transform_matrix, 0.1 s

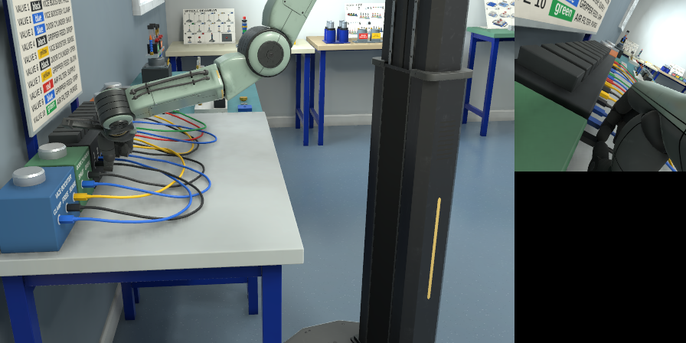R 611 -205 900, 12 -28 -95, -26 -93 24, 0, tips 22 45 128, 25 65 132, 8 52 85, -14 49 76. Base. Camera 668 1139 1357, -29 -89 -35, -95 32 -1
matrix: 0.958 -0.263 0.117 0.611 -0.222 -0.933 -0.282 -0.205 0.184 0.245 -0.952 0.900; gripper: 0.000; thumb: 0.022 0.045 0.128; index: 0.025 0.065 0.132; middle: 0.008 0.052 0.085; ring: -0.014 0.049 0.076
base: 0.000 0.000 0.000

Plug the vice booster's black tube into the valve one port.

matrix: 0.958 -0.257 0.126 0.609 -0.214 -0.936 -0.281 -0.204 0.190 0.242 -0.952 0.899; thumb: 0.023 0.050 0.126; index: 0.027 0.057 0.127; middle: 0.008 0.052 0.084; ring: -0.014 0.049 0.075
